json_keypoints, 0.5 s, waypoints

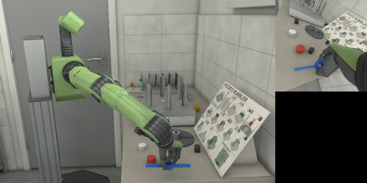R 329 -679 816, -1 4 -100, 84 54 1, 31, tips 16 23 124, 24 68 125, 5 70 125, -10 42 56. Base. Camera -50 -1415 1360, 32 90 -30, 94 -34 -2
{"arm": {"points": [330.2, -683.1, 935.5, 307.4, -692.6, 815.3, 350.4, -665.0, 815.8], "thumb": [15.6, 23.1, 124.3], "index": [24.0, 68.4, 125.3], "middle": [5.3, 70.0, 125.5], "ring": [-10.0, 41.9, 56.2]}, "base": [0.0, 0.0, 0.000]}

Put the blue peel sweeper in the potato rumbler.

{"arm": {"points": [356.6, -660.4, 945.8, 341.4, -664.4, 825.5, 369.9, -642.2, 826.6], "thumb": [17.3, 43.8, 119.1], "index": [22.9, 58.3, 122.5], "middle": [5.9, 59.0, 121.7], "ring": [-10.0, 42.4, 55.8]}, "base": [-0.2, 0.0, 0.000]}
